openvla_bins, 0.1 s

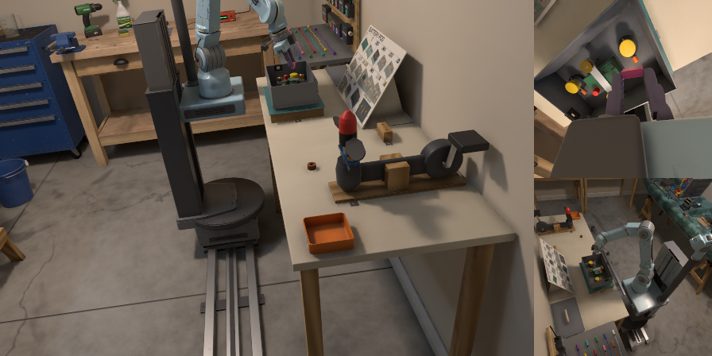R 96 -450 1672, 41 82 39, -29 53 -80, 24. Base. Camera 1539, -11 -85 -52

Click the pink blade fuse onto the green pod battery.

127 123 136 125 118 112 0 128 128 128
